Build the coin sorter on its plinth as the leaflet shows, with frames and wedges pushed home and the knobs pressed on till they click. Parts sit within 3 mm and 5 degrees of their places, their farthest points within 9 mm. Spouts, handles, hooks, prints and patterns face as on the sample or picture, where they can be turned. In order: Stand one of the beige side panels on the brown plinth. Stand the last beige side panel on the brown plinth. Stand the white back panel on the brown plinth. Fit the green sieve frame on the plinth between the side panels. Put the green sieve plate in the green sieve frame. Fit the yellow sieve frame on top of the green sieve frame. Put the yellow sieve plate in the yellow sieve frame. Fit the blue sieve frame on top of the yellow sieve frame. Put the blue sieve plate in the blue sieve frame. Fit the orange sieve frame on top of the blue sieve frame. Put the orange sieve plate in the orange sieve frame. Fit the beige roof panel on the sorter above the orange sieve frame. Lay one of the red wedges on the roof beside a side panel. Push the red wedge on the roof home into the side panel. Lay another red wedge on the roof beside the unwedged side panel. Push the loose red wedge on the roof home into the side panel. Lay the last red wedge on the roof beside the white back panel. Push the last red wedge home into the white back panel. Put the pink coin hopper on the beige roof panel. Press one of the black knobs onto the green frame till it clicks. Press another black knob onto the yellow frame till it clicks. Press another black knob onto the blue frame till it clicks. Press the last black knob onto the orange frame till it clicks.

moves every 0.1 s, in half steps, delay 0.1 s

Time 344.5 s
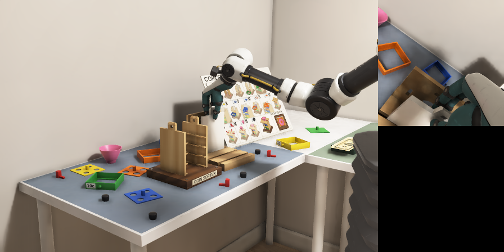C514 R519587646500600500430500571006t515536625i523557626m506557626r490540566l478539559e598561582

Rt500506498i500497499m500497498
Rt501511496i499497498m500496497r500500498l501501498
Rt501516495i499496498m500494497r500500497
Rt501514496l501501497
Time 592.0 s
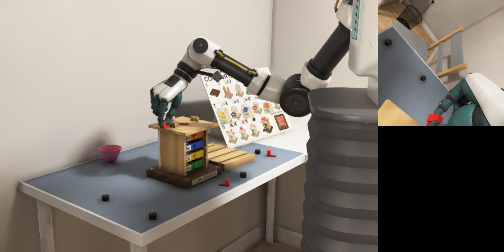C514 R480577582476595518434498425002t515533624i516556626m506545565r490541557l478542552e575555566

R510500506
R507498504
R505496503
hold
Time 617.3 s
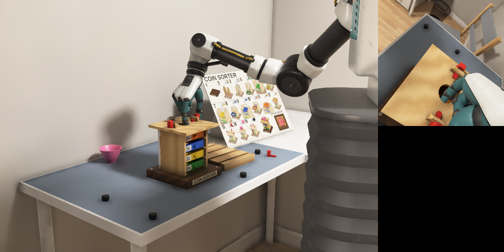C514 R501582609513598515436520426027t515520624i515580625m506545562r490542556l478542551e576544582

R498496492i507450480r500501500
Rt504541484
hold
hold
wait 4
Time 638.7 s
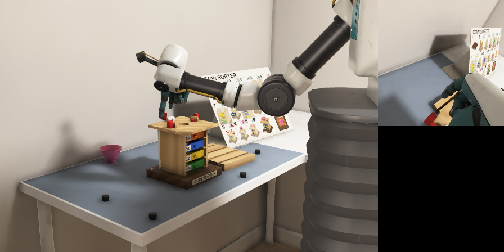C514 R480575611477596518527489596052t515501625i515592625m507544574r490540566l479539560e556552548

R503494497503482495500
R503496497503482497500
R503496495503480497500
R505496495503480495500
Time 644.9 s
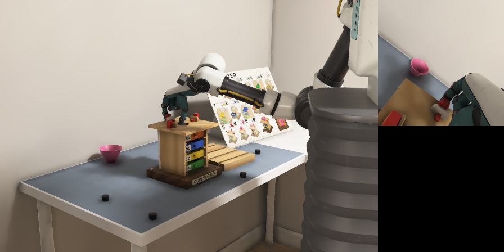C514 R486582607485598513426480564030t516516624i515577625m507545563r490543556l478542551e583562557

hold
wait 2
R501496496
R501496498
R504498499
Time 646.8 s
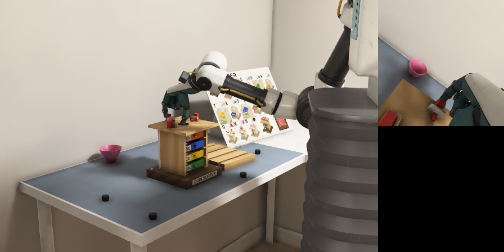C514 R487579607485598513426480564038t516510624i515582626m507544573r490541563l478540557e583562558

R501474498t500501500r500500502
Rr500499501
Rr500499501l501499501
hold
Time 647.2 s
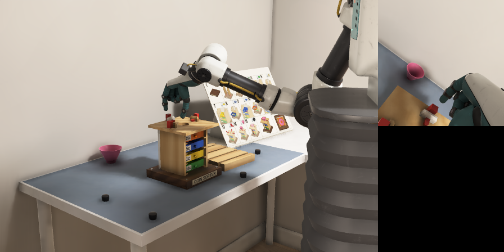C514 R487574607485598513426480564037t515511624i515582625m507543574r490541565l478540559e582561559

hold
hold
hold
R500496498
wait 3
R508486500498500499500t500505500i500495500
R520474506495500497500
R537466510492502492500i500495500
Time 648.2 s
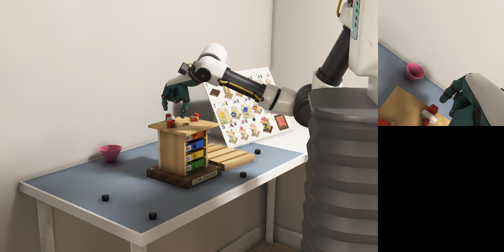C514 R487574607485598513426481564036t515512624i515582626m507543574r490540566l479539560e582561560

R552470512489502488500t500504500i500495500
R559486513486500485500i500495500
R558508509486498485500t500503500
R544520504491498488500t500503500i500496499
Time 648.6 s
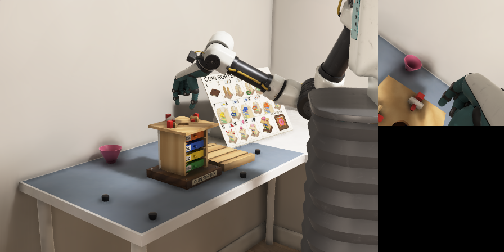C514 R498570610494600504425493565026t515518624i515574626m507543574r490540566l479539560e590557572

R529520499494500491500t500514498i501486497m500500498r500500498l500501498
R514512497t500503500i500496500m499500500r499500500l500501500
Rt500499501i500504501m499500501r500500501
Rr500500501l500500501
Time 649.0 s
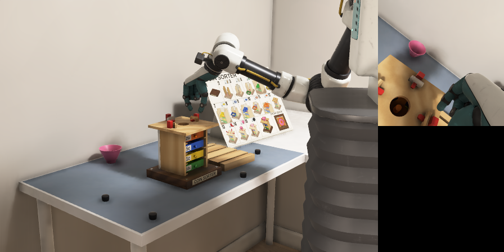C514 R503574611499600500424499565013t515526623i516565624m507543573r490540565l479539559e594556574

Rm500500501
hold
R500504498
R500516498
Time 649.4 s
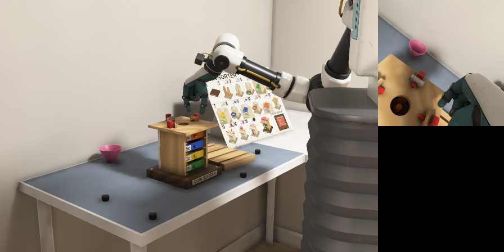C514 R503574610499600500424499565022t515521625i516573626m506543574r490540566l478540560e594556574

R500526498
R500528498
R500526498
R501520498
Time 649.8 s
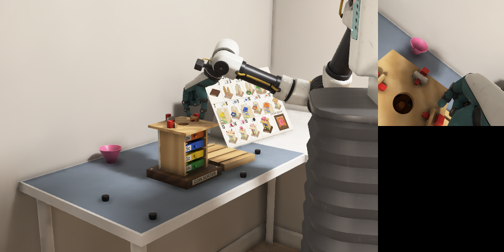C514 R503579611499600500424499565023t515521625i515573626m506543574r490540566l478540560e595557572

R501516498
R504522499
R502518500
R502510500500500498500i499500500
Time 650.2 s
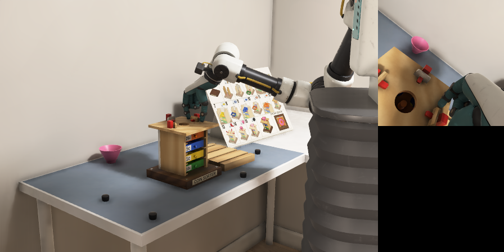C514 R503580611499600501424499565023t515521625i515574626m506543574r490540566l478540560e595558572

R500496500t500499500
R502478500i499499500
R501466498
R501462496
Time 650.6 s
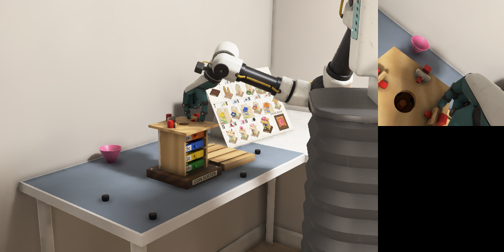C514 R503579611500600500424500565023t515520625i515574626m506543574r490540566l478540560e595557573

R501472496
hold
R500494498
hold
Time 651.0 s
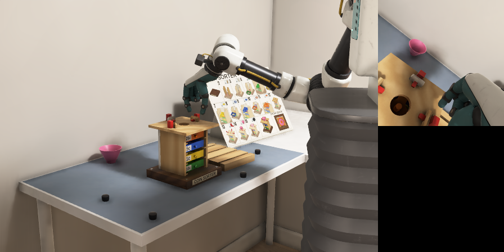C514 R504574611499600500424499565023t515520625i515573626m506543574r490540566l478540560e594556574

hold
R509492504500506500500
R519488512500512500500
R535480527500522500500
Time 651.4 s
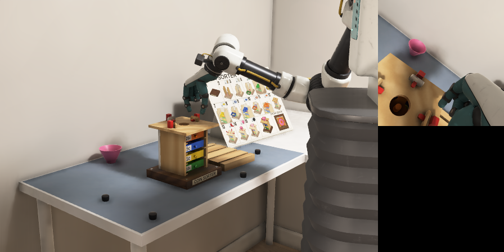C514 R504574611499600500425499566023t515520625i515573626m506543574r490540566l478540560e595556575

R546476536500530500500
R555472542500536500500
R558470546502540500500
R556470544502538500500
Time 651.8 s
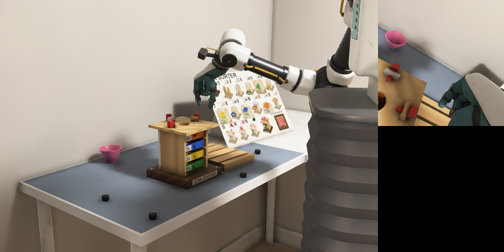C514 R513570618499600500439500580023t515520625i515573626m506543574r490540566l478540560e602551583

R551472539500534500500
R540476529500526500500
R527484518500518498500
R512490507500510500500
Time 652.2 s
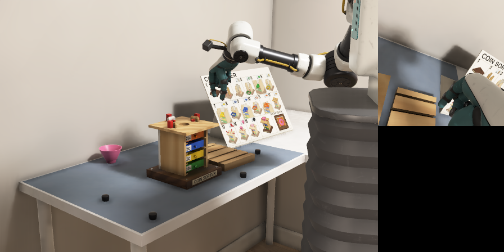C514 R524565627499600501461499592023t515520625i515573626m506543574r490540566l478540560e612538595

hold
hold
hold
hold
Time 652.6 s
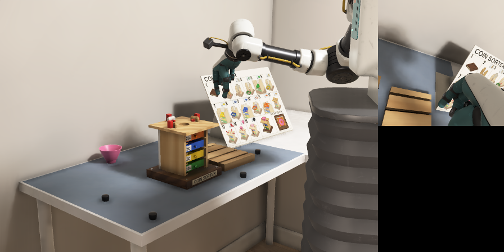C514 R525564628499600501464499593023t515520625i515573626m506543574r490540566l478540560e612537596

hold
hold
R498498499
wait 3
R500498498 B501499503
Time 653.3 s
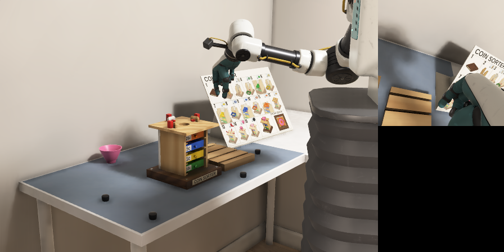C514 R524564628499600501464499593023t515520625i515573626m506543574r490540566l478540560e612537595

B503496511
B506492523
R496500501500500498500 B510489536
B514486546
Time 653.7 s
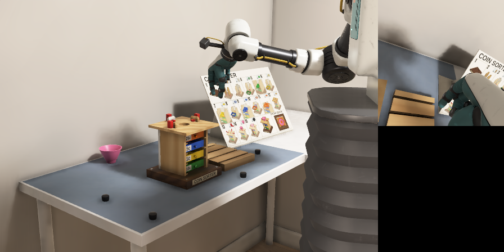C514 R519564627499600501461499592023t515520625i515573626m506543574r490540566l478540560e607537598

B516483555
B518480563
B521478571
B522477573
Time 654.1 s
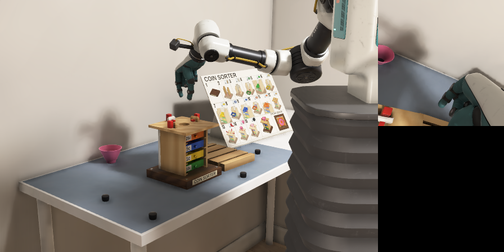C514 R491564621500600500446499584023t515520625i515573626m506543574r490540566l478540560e582538605

B522477576
B522477576
B521478572
B520479569
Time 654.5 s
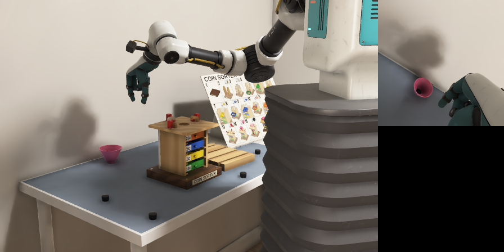C514 R454565604500600500428500570023t515520625i515573626m506543574r490540566l478540560e547538610

B518481562
B516483555
B513486545
B509489534
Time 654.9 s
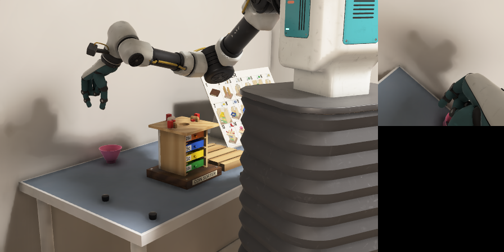C514 R427565583500600500416500554023t515520625i515573626m506543574r490540566l478540560e517538607

B506493523
B503497510
hold
hold
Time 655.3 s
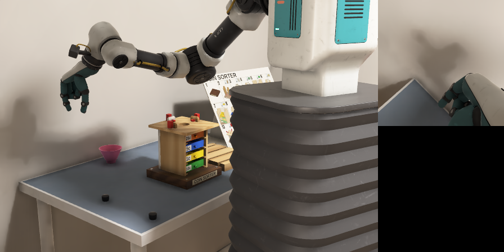C514 R418565574500600500412500548023t515520625i515573626m506543574r490540566l478540560e506538604

hold
hold
hold
Ri500501500
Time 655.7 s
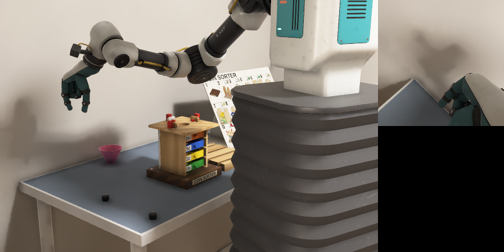C514 R418564574500600500412499548023t515520625i515573626m506543574r490540566l478540560e506538605

Rt500495501i501508501m500501508
Rt500484501i503518501m499507527
Rt500474500i507526500m498533546
Rt500473498i506524498m499557542
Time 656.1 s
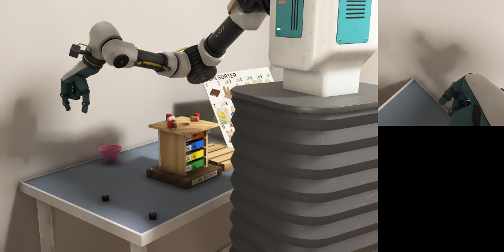C514 R418565574500600500412500548033t515515625i516581627m506543584r490540566l478540560e506538605

Ri504514498m501548525
Ri503506498m502532504
Rm502515499
hold
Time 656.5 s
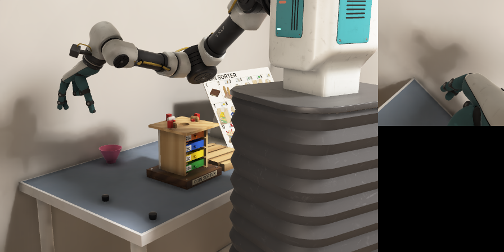C514 R418564574500600500412500548096t515489623i522604625m506598626r490540566l478540560e506538605

hold
Rm500501500
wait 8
R502504508500506500500t500504501i500496501m500495500
R505512519500512500500t500508503i500494502m500497501
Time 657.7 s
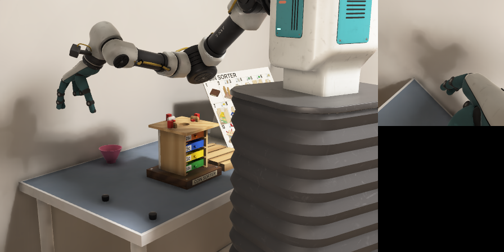C514 R418564574500600500412500548096t515488623i523606624m507606625r490540566l478540560e506538605

R507524539500520500500t500504501i500496501m500496500
R509532553500528500500
R511538563500534500500t500499500
R514542567500538500500
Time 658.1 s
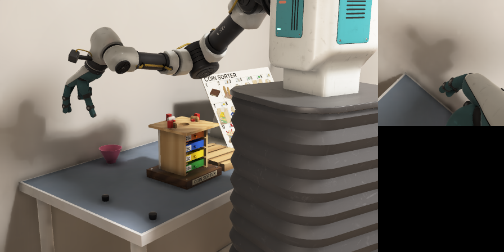C514 R419569581500600500420500559093t515493624i523601626m507602625r490540566l478540560e508534609

R514542569500538500500
R514542569500538500500
R515542570500538500500
R516542568502538500500
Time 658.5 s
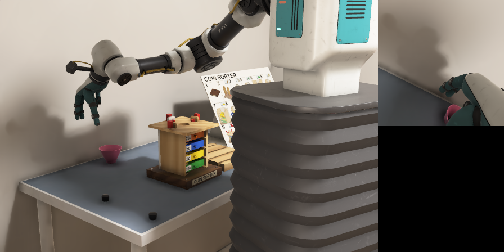C514 R422580598500600499441500581094t515492624i523601625m507601625r490540566l478540560e511530614

R516542568502538500500
R514542569500538500500
R515542570500540500500
R514542569500538500500
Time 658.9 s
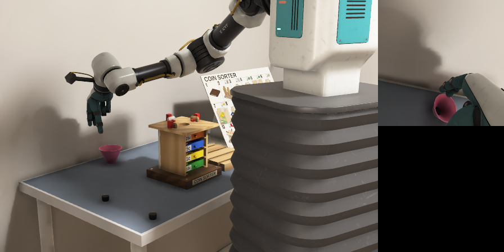C514 R425588610500600500462500592094t515492624i523601625m507601625r490540566l478540560e512531613

R516542566502538500500
R516542566502538500500
R515540564502536500500
R512534559500532500500
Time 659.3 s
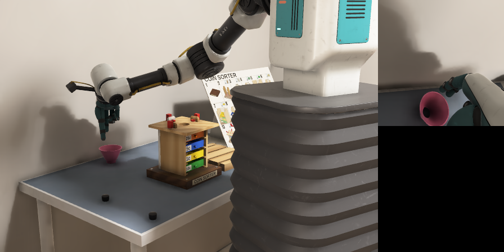C514 R428597625500600500488500599094t515492624i523601625m507601625r490540566l478540560e511536609

R508524543500524502500
R507514527502516501500
R505506513502508500500
hold
